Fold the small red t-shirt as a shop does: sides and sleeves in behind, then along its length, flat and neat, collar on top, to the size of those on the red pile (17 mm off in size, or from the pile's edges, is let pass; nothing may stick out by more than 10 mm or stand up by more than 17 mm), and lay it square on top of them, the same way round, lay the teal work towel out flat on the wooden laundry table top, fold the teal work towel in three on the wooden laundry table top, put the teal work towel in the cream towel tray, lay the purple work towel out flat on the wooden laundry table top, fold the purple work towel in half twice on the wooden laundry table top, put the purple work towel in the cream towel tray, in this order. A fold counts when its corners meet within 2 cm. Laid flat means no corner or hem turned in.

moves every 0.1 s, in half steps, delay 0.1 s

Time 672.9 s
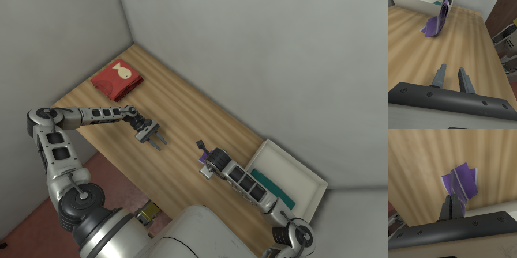C569 R528694278503600504564495577004e577638224 L476710303567550445437500423030e393637301

hold
R499500497
hold
hold
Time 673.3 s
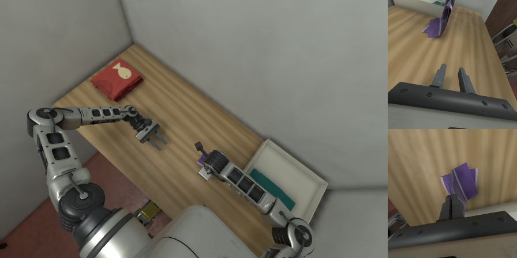C569 R527695277503600504564495577004e577639224 L476710303567550445437500423030e393637301

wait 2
R497504496
R495510493
R491514491
R489514490
R489516487
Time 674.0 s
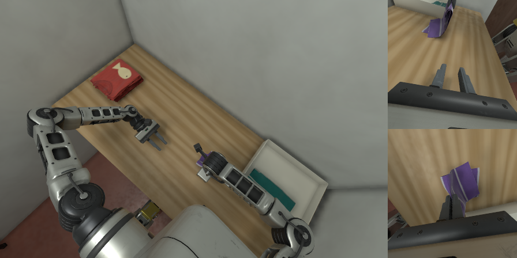C569 R526696276503600504564495577004e576640224 L476710303567550445437500423030e393637301

R488518485503500499500
R486522484
R486522484
R484522483
